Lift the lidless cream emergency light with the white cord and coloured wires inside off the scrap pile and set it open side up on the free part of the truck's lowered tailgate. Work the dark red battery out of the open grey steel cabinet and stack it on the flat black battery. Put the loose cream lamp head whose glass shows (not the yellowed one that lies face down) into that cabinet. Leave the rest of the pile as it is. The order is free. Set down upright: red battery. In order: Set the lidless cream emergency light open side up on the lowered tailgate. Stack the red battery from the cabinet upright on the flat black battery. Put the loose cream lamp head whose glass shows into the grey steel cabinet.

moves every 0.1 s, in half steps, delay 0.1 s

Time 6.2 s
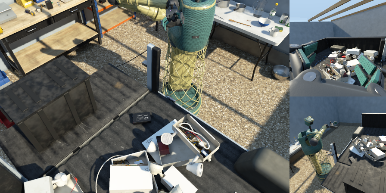C550 R542704570493507401410543510112e438709679

R501500499
R503502494
R503504486503500500500
R504508476506498500500
R507512467507498501500
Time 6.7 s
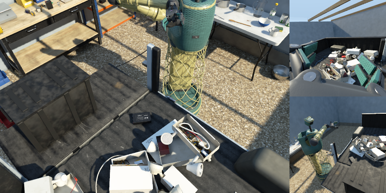C550 R542705568493508401410543510112e439709678

R505516458507498501500e514478486
R507522448508496500500e517476483
R507530439511496500500e518476476
R505536432513496501500e521476470
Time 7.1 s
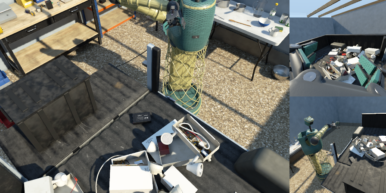C550 R544709559495514401410542511112e442705675

R504540425513496501500e527474467
R502546418514496500500e531472463
R501554411516496501500e534472457
R498562408516496501500e536472452
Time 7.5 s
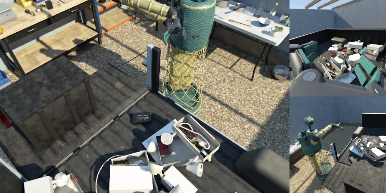C550 R544719540497525403409540513112e449697665

R495570402516496501500e539472449
R491574401517496503500e543472445
R487582400517496503500e548476440
R484586400514496503500e552478436
